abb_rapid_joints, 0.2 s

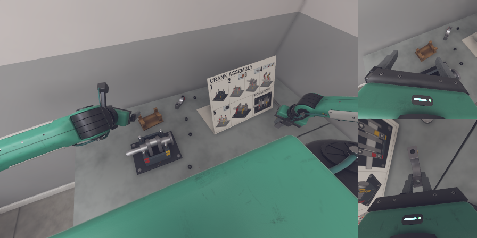R joints 60 107 -100 113 -119 42 80, 319 -660 73, 22 -21 -95, -83 -56 -7, 22. L joints 69 36 -84 128 -151 75 59, 546 36 230, 67 -31 -67, -52 -84 -13, 105. Torso joints 783. Base. Head -22 54. Camera 122 -30 684, 54 -22 -81, -37 -93 0
T_ROB_R: MoveAbsJ [60.4,106.7,-100.2,113.3,-119.3,42.2,79.7], vmax, fine, tool0;
T_ROB_R: g_MoveTo 21.9;
T_ROB_L: MoveAbsJ [69.2,36.3,-84.3,127.8,-151.4,75.4,58.9], vmax, fine, tool0;
T_ROB_L: g_MoveTo 104.7;
Set_torso [783.0];
Set_base [0.0,0.0,0.0];
Set_head [-22.0,54.0];

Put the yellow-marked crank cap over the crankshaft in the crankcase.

T_ROB_R: MoveAbsJ [63.9,108.5,-95.5,115.5,-95.6,47.0,60.6], vmax, fine, tool0;
T_ROB_R: g_MoveTo 0.2;
T_ROB_L: MoveAbsJ [73.9,35.2,-88.1,130.0,-153.0,73.1,47.7], vmax, fine, tool0;
T_ROB_L: g_MoveTo 110.0;
Set_head [-22.1,53.9];
